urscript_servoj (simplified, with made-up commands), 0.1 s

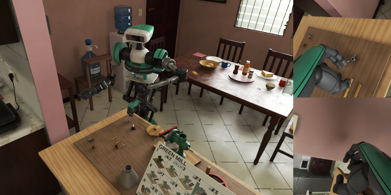R joints 17 13 -19 111 -42 -55 162, 621 -211 181, 97 24 11, 26 -89 -36, 19, tips 17 23 106, 17 70 107, 6 44 74, -10 40 66, -22 39 59. L joints 95 55 -95 95 93 -56 -19, 544 196 92, -3 17 -98, -56 81 16, 31, tips 15 -24 124, 23 -69 125, 6 -70 125, -10 -40 66, -22 -39 60. Torso joints 251. Base. Camera 1707 750 1026, -79 -32 -52, -39 92 4
right: servoj([0.2886, 0.2243, -0.3258, 1.9314, -0.7342, -0.9525, 2.8357])
right: rq_move(206)
right: set_thumb([0.017, 0.023, 0.106])
right: set_index([0.017, 0.070, 0.107])
right: set_middle([0.006, 0.044, 0.074])
right: set_ring([-0.010, 0.040, 0.066])
right: set_little([-0.022, 0.039, 0.059])
left: servoj([1.6583, 0.9582, -1.6658, 1.6548, 1.6268, -0.9698, -0.3281])
left: rq_move(173)
left: set_thumb([0.015, -0.024, 0.124])
left: set_index([0.023, -0.069, 0.125])
left: set_middle([0.006, -0.070, 0.125])
left: set_ring([-0.010, -0.040, 0.066])
left: set_little([-0.022, -0.039, 0.060])
set_torso([0.251])
set_base([0.000, 0.000, 0.0000])

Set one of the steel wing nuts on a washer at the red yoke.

right: servoj([0.2906, 0.2246, -0.3252, 1.9353, -0.7316, -0.9551, 2.8322])
right: set_thumb([0.017, 0.023, 0.107])
right: set_little([-0.021, 0.039, 0.059])
left: servoj([1.6289, 0.9533, -1.6747, 1.6173, 1.7061, -0.8329, -0.3475])
left: set_little([-0.021, -0.039, 0.059])
set_torso([0.250])
set_base([0.000, 0.000, -0.0002])
